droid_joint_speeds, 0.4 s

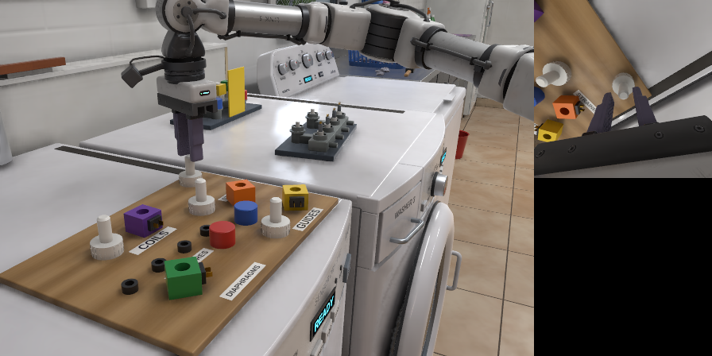R joints 32 100 -86 82 -81 96 -17, 810 93 69, 0 -1 -100, 93 -38 0, 30. Torso joints 688. Base. Camera 342 712 317, 43 -83 -36, -89 -46 0

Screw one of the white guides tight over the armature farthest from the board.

[0.01, -0.06, -0.06, 0.04, -0.05, -0.07, 0.01, 0.94, 0.000, 0.000, 0.000, 0.000]
